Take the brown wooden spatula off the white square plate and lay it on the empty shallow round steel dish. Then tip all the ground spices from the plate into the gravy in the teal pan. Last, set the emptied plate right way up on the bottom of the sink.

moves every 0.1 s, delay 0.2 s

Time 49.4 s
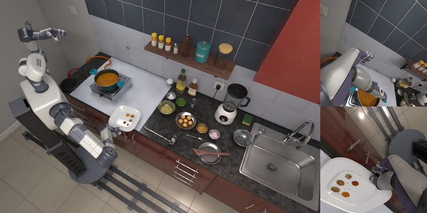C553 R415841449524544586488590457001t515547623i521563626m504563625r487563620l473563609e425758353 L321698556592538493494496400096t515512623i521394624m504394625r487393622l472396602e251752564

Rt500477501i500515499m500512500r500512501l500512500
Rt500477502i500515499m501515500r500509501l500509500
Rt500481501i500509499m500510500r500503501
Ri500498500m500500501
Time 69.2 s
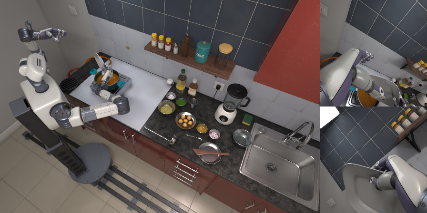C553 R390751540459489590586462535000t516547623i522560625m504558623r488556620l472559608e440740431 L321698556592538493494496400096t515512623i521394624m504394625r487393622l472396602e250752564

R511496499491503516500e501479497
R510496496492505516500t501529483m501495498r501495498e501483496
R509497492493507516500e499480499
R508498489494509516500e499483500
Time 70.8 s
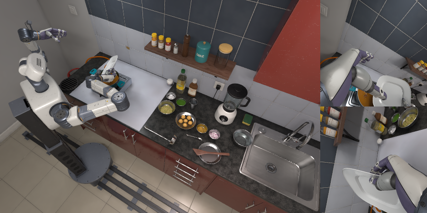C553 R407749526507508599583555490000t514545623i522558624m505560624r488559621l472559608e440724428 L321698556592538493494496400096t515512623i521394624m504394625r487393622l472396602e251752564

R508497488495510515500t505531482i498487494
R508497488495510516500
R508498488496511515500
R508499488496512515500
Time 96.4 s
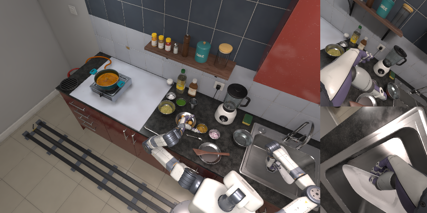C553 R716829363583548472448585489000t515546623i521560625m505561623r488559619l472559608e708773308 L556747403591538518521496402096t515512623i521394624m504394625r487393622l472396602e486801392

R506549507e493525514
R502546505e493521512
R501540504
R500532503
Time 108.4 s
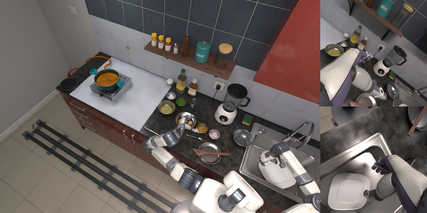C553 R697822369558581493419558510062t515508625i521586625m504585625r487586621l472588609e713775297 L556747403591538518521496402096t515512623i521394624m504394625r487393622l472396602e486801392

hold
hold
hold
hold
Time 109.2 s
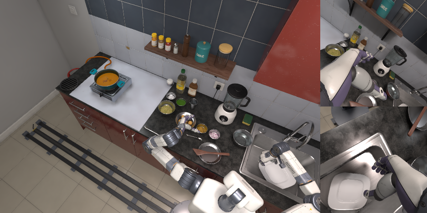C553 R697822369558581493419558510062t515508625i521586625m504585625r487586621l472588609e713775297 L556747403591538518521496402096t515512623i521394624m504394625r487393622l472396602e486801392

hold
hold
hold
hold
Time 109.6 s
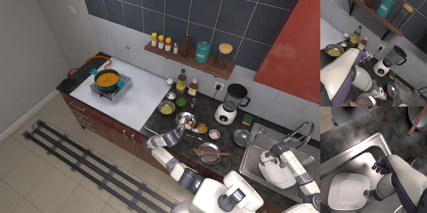C553 R697822369558581493419558510062t515508625i521586625m504585625r487586621l472588609e713775297 L556747403591538518521496402096t515512623i521394624m504394625r487393622l472396602e486801392

hold
hold
hold
hold
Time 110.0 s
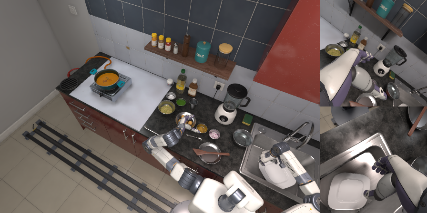C553 R697822369558581493419558510062t515508625i521586625m504585625r487586621l472588609e713775297 L556747403591538518521496402096t515512623i521394624m504394625r487393622l472396602e486801392

hold
hold
hold
hold
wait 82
done
